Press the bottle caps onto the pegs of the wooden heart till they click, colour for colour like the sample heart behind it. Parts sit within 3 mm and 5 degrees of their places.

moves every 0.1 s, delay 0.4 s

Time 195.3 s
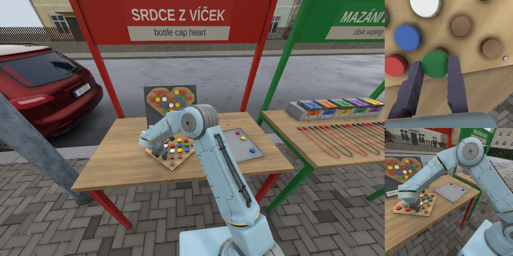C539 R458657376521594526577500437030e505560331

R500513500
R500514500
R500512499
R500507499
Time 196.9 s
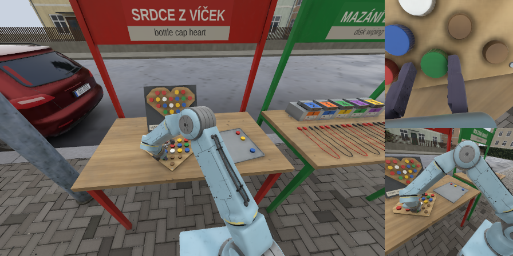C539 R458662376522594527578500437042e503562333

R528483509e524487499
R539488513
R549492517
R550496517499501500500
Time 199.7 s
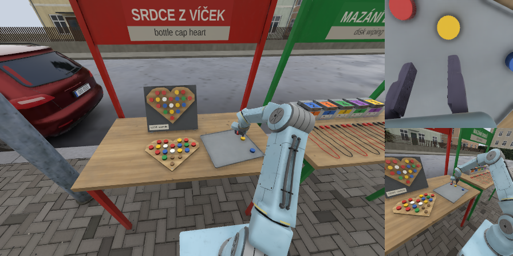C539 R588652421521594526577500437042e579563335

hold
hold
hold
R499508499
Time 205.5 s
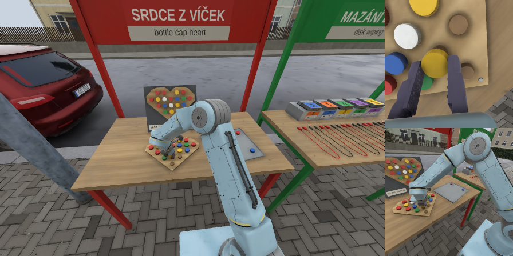C539 R470656377521594526577500437030e513555331

R500511500
R501512500
R501513500
R501512500
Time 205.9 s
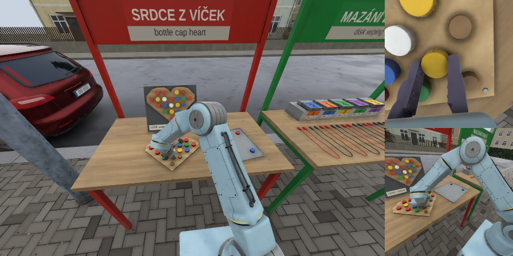C539 R470662377521594526577500437030e511558333

R501507500
R501502500
R501500500498499499500
hold
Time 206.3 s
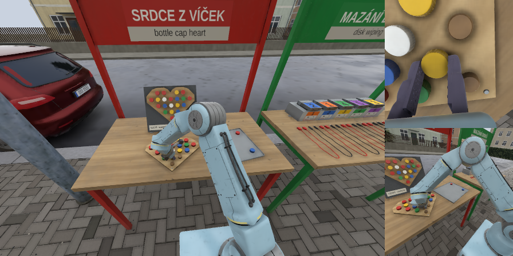C539 R470662378520594528577502436030e510558333

R501500500499500499500
hold
R501500500499500499511
hold
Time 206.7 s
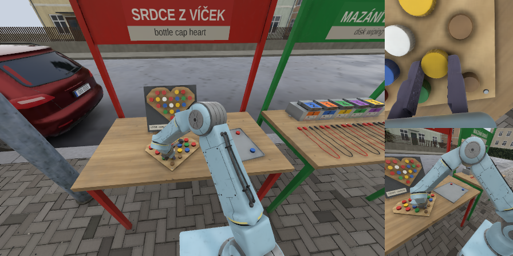C539 R470662377521594527578501437030e511558333

hold
hold
R499499500
R500492499
R503484498
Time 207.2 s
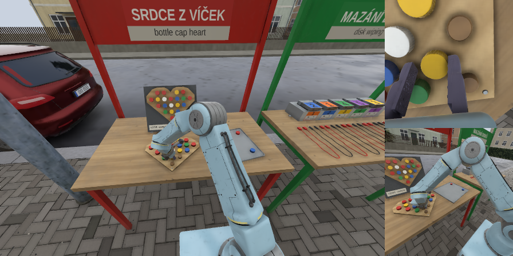C539 R470662377521594527578500437042e511558333

R512480500
R522481503
R536485504
R547489505
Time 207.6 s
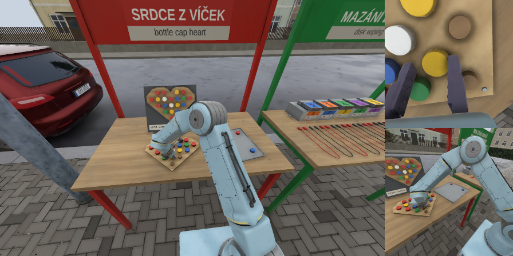C539 R470660377521594526578500437042e511557332

R552494506
R553497507e532489495
R555498507e533491496
R554499506
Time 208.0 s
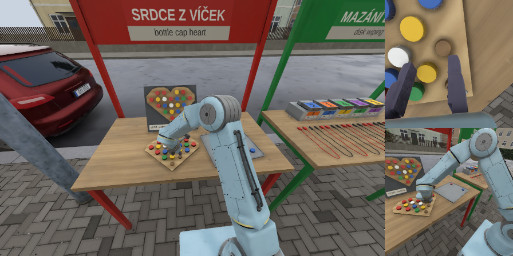C539 R483652378521594526578500437042e519551329

R553499506
R553499506
R554500506
R554500506
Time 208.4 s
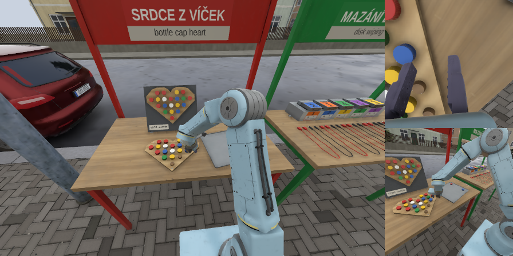C539 R506651382521594527578500437042e533545326

R553500506
R554500507
R553500507
R553500507
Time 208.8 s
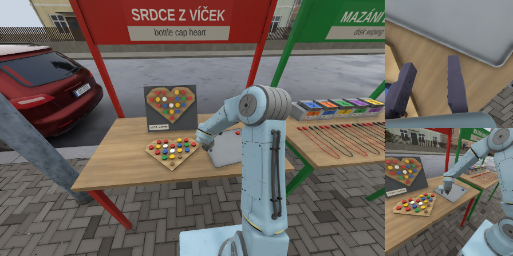C539 R529650385521594527578500437042e544542323

R553501506499500500500
R553501506
R553501507
R553500507e534508496
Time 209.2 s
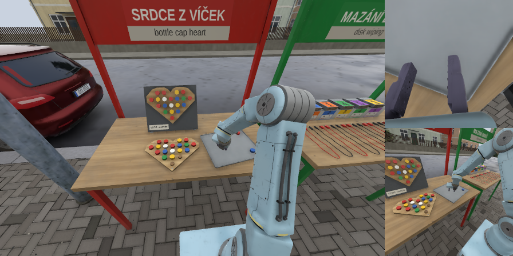C539 R552650388522594527578500437042e556542321

R553501506
R553502506
R547504506
R539506505
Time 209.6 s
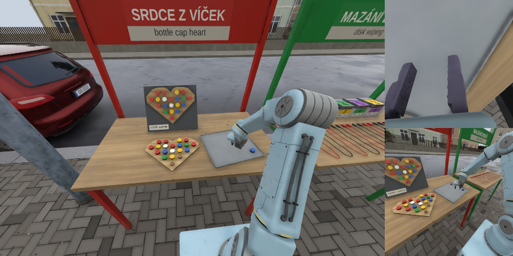C539 R576651391522594526578500437042e569544320

R526509503
R516511502
R506508501
hold
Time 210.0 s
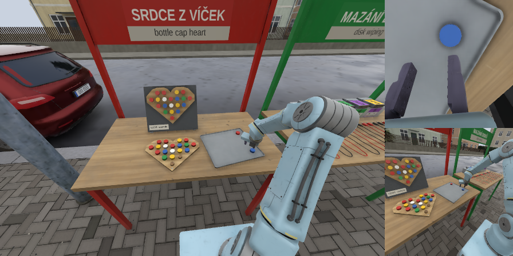C539 R597652393522594526578500437042e583549319

hold
R500500500
R500501500
R500508500
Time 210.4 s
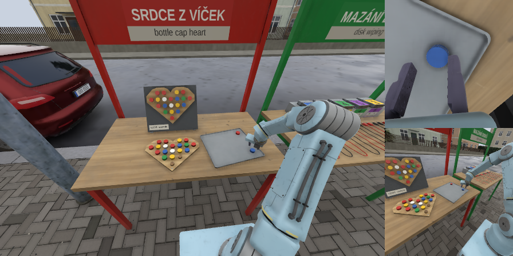C539 R603656394522594526578500437042e587553320

R500516500
R500518500
R500514499
R498509500
R498505501
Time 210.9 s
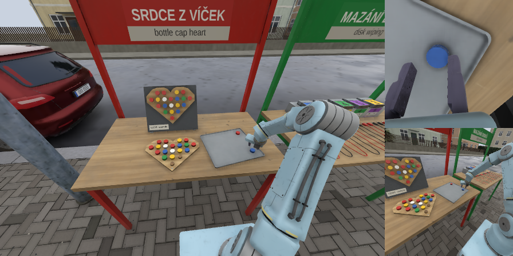C539 R603657394522594526578500437042e587553321

R499502501
R500501501
hold
hold
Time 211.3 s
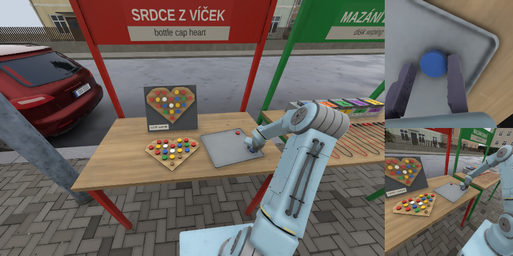C539 R603663394522594526578500437042e587556324

R500500500500500500460
R500500500500500500460
R500500500500500500460
hold
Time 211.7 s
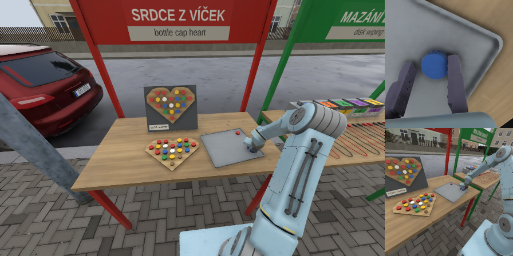C539 R603664394522594526578500437042e587557325

hold
hold
R500498500
R500491500
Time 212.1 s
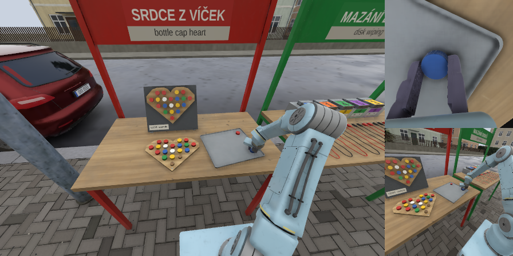C539 R603664394522594526578499437031e587557325

R499484500
R491479498
R480479497
R466481496
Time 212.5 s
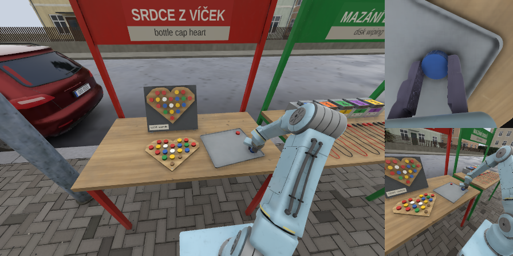C539 R603664394522594526578499437030e587556324

R455485495
R448490494
R447494494
R448497494
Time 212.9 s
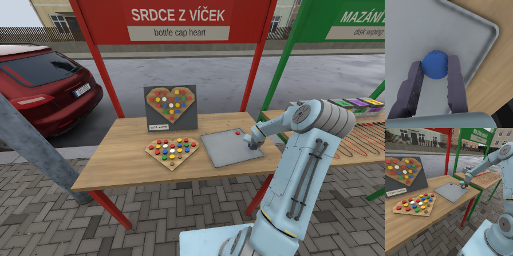C539 R599656394522594527578500437030e584551321

R446498493
R446499493
R447499494
R447500494e476498503
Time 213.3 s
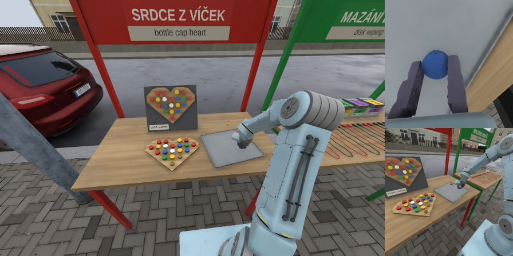C539 R578651391522594526578500437030e572545320

R448500494
R447500494
R447500494
R447500494
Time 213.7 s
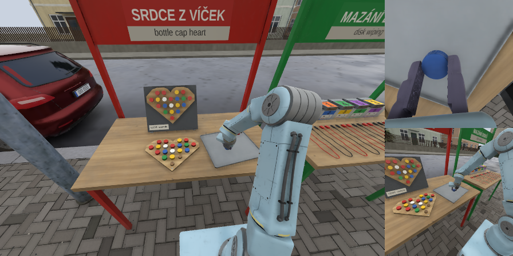C539 R554650388522594526578499437030e558542321

R447500494501500500500
R446500494
R446500494
R447501494
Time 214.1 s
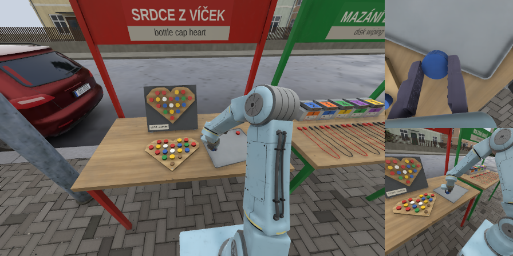C539 R531650385522594526578499437030e547542323

R449502494
R454502495
R460503495
R472507497
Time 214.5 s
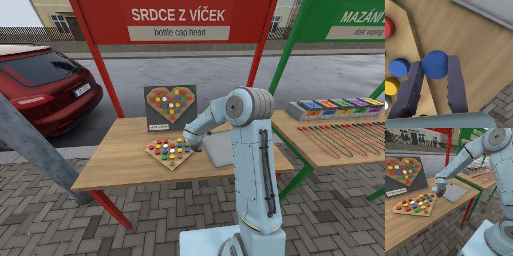C539 R507650382522594527578500437030e534544325

R482509498
R492506499
hold
hold
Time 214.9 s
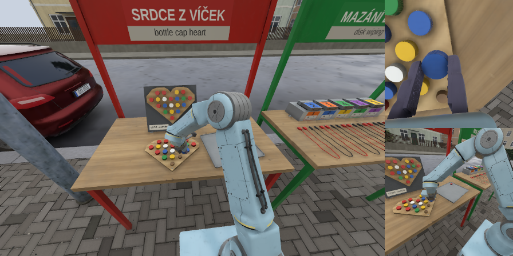C539 R487651379522594526578500437030e523548327

R500500500
R500501500
R500509500e500506506
R500518500
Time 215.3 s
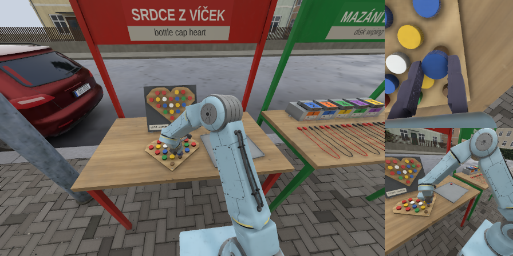C539 R482653379522594526578500437030e520550329

R500518501
R499513500
R500511500
R500511500
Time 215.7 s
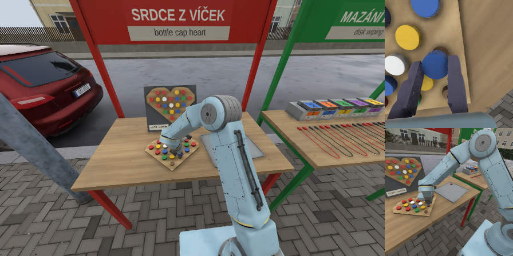C539 R482656379522594526578500437030e520551330

R500511500
R500512500500500500500
R500513500
R500512500
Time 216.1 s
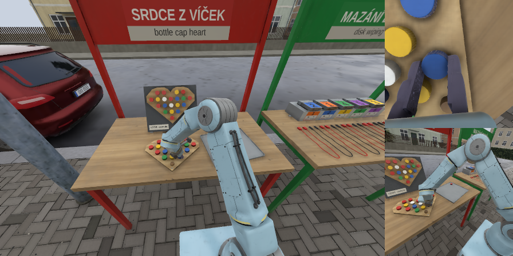C539 R482662379522594526578500437030e518555333

R500507500
R500502500
R500501500
hold
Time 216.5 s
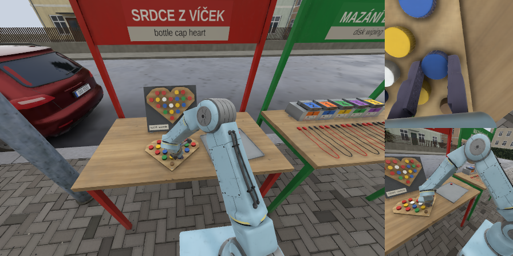C539 R482662379521594528577502437030e517555333

hold
R500501500499500500511
hold
hold
hold
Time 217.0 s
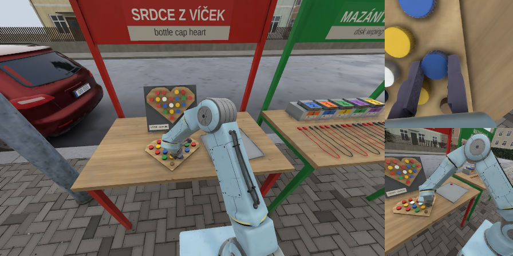C539 R482662379521594527577501437030e517555333

R500495500
R501488499
R506481501
R514479506
